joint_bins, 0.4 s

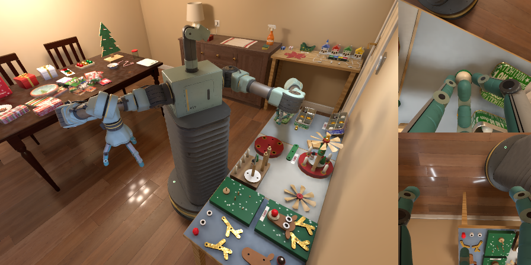R joints 137 83 -107 124 -125 144 77, 304 -419 284, 0 0 -100, 0 100 0, 142, tips 0 -82 147, 71 41 147, -71 41 147. L joints 89 12 104 123 63 97 7, 206 508 59, -5 -10 -99, -99 13 3, 20, tips 0 21 147, 13 -18 156, 10 5 127. Torso joints 298. Base. Camera 936 -360 849, -71 29 -64, 42 90 -6

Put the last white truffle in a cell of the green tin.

128 128 128 128 128 128 128 255 128 128 128 128 128 128 128 128 128 130 167 119 58 108 136 152 34 128 128 128 128 128 128 128 128 128 128 128 128 128
